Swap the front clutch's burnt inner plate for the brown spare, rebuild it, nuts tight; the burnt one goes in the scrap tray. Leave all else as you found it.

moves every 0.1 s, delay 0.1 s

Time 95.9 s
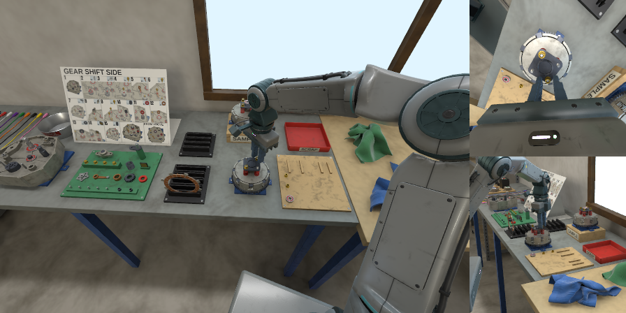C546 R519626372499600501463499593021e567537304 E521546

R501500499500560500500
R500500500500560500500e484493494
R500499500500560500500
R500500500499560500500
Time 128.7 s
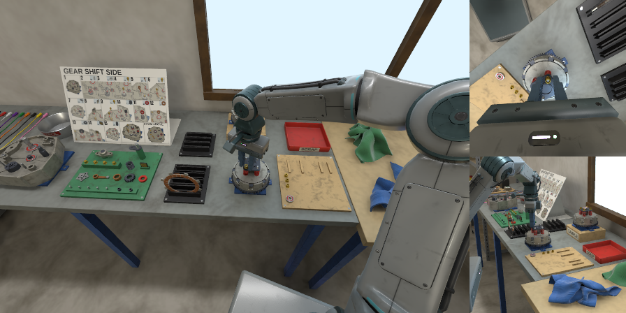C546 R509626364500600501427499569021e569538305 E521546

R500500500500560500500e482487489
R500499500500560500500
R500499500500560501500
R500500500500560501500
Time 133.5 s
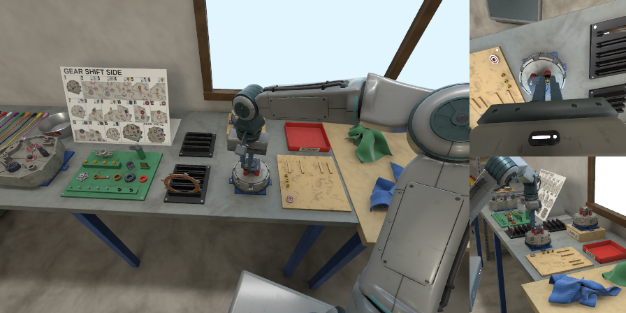C546 R509626364499600501400499504009e576545310 E521546

Re504506504
hold
hold
R501500500500501499512
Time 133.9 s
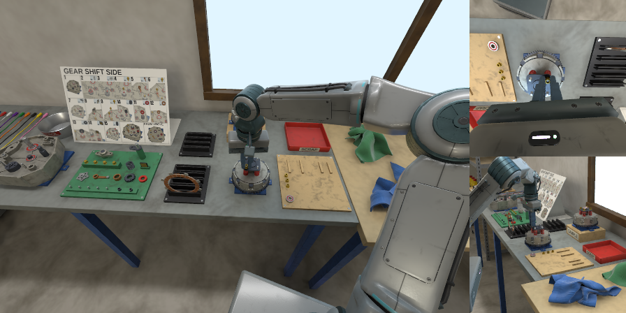C546 R509626364499600501400499495009e578546311 E521546

hold
R500501500
R499501500500500500500
R499500500500504500500
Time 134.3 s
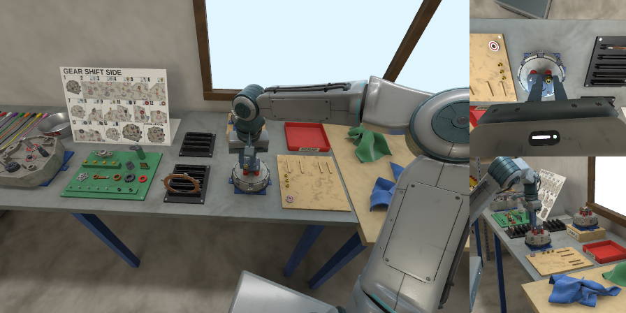C546 R509626364500600501400500495021e577546311 E521546

R500500499500525500500
R499500499500547501500
R499500499500558501500
R500500500499560500500
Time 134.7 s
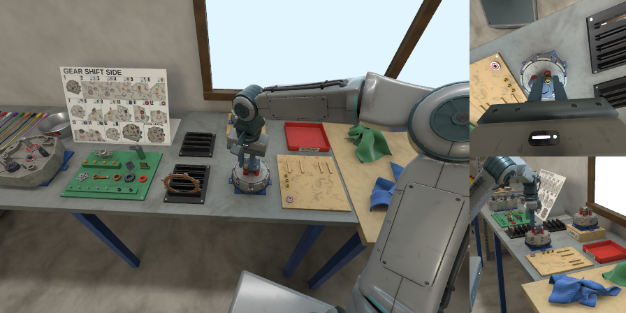C546 R509626364499600501414499551021e571540307 E521546

R500499500499560500500
R501499500500560500500e482487488
R501500500500560500500
R500500500500560501500
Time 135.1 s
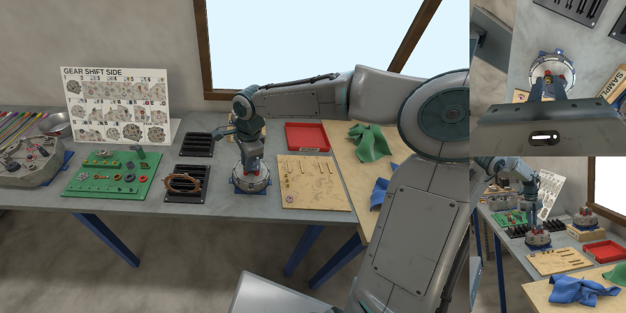C546 R509626364500600501486499599021e563534302 E521546

R500500500500560500500
R501499500500560500500
R500500500500560500500
R500500500500560500500
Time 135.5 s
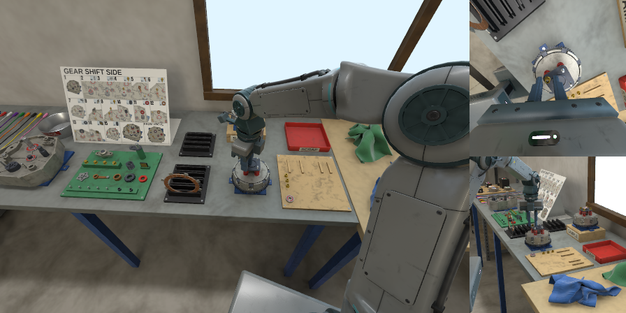C546 R509626364500600501568499573021e554530297 E521546

R500500500499560501500
R500499500500560501500e490497495
R500500500500560500500
R500500500500560500500
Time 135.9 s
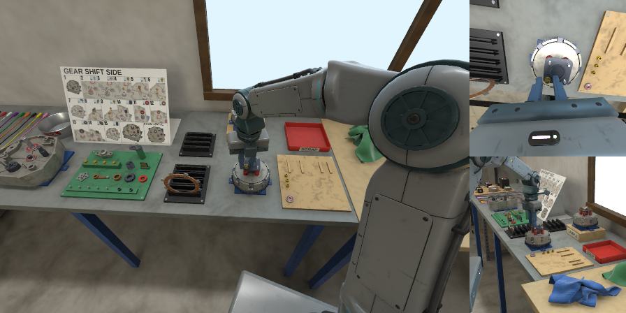C546 R509626364500600501600500492021e549529295 E521546

R500500500499560500500
R500500500499560500500
R500500500500560500500
R500499500500560500500
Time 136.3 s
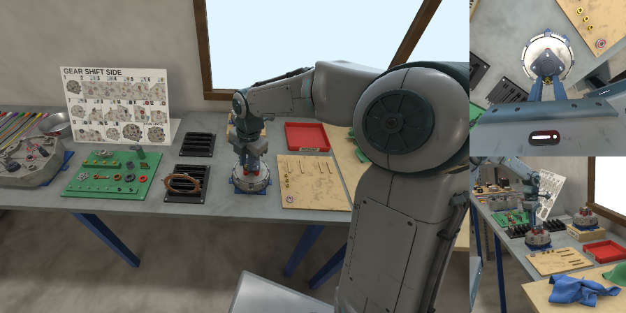C546 R509626364500600500556501417021e544528293 E521546

R500499500500560500500
R500500500500559500500
R500500500500553500500
R501500500500543500479
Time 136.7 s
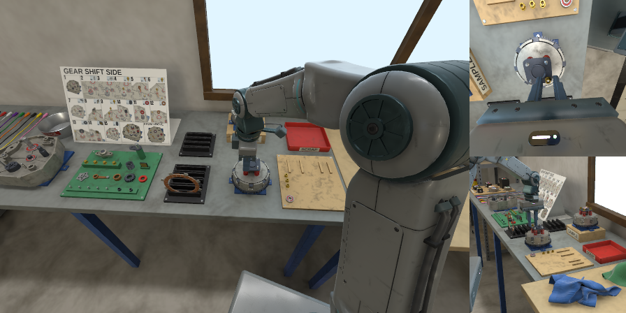C546 R509626364500600500475500403021e540527291 E521546

R500500500500525500500
R500500500500509500500
hold
R500500501501496500500
